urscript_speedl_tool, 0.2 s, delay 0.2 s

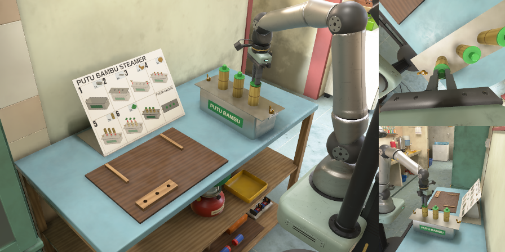R 269 674 1303, 0 100 0, -27 -1 96, 16. Camera 896, 1 57 82, 100 -2 0

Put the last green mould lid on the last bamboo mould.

speedl(in_tool([0.000, 0.001, 0.017, 0.00, 0.00, 0.00]), a=5)
rq_move(254)
